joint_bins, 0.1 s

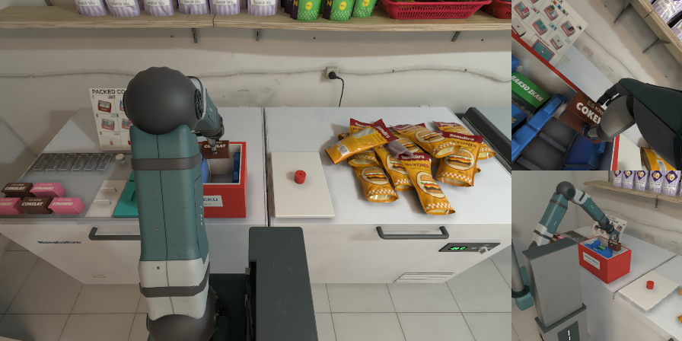R joints 88 29 108 3 2, 92 -590 242, 2 -5 -100, 0 -100 5, 25, tips 16 19 124, 16 74 125, 7 45 63. Torso joints 755. Base. Head -90 48. Camera -60 94 865, 0 -67 -74, -100 0 0

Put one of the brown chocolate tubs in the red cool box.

128 131 131 120 129 26 128 128 128 128 128 128 128 128 128 128 128 128 128 128 128
